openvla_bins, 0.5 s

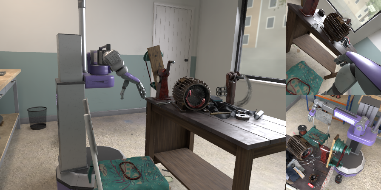R -54 8 1129, 0 100 9, 94 -3 34, 93, tips 15 -10 122, 21 103 119, 4 105 123, -13 105 119, -28 101 98. Camera 1130, 3 -98 -19

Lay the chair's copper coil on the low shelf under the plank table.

127 169 136 128 126 128 255 128 128 128 128 128 128 128 128 128 128 128 128 128 128 128
